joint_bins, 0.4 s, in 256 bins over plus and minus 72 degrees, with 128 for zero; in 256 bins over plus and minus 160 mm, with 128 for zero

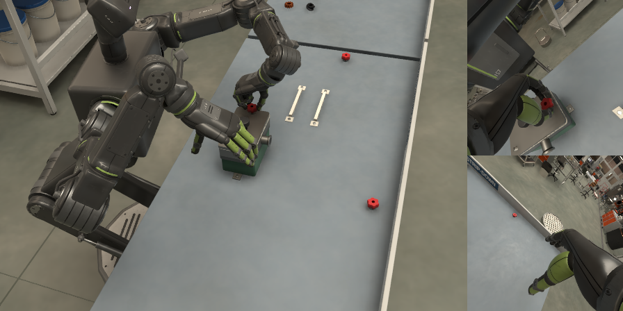R joints 138 69 -84 102 -83 105 -146, 379 -355 356, 0 0 -100, 100 0 0, 96, tips 15 -12 123, 21 106 124, 4 106 125, -13 107 122, -28 104 102. L joints 104 11 -93 80 134 -114 -121, 377 43 139, 1 1 -100, 96 -29 1, 21, tips 15 -31 124, 24 -65 125, 7 -68 125, -10 -43 56, -22 -42 51. Torso joints 284. Base. Camera 565 -1064 1092, -16 68 -72, 98 16 -7

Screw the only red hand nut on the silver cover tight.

128 128 128 128 128 128 128 255 128 128 128 128 128 128 128 128 128 128 128 128 128 128 128 144 118 109 133 124 126 77 15 128 129 128 128 129 127 128 129 127 128 128 128 128 128 128 128 128 128 128
